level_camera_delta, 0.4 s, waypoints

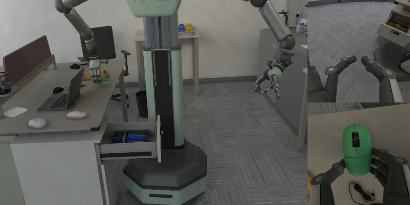R -425 655 2097, 6 100 -1, -5 -1 -100, 50, tips 0 -35 145, 23 33 147, 0 32 147, -23 27 147. L 502 585 1524, -71 57 -42, -51 0 86, 10, tips 0 15 145, 23 -102 129, 0 -12 147, -23 -101 131. Base. Camera 912, -2 38 93, 100 6 0

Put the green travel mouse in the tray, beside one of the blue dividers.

R514468473497480502486t500510498i500495499m500493499r500494499 L500500500500500500501t500500500i500500500m500500500r500498498
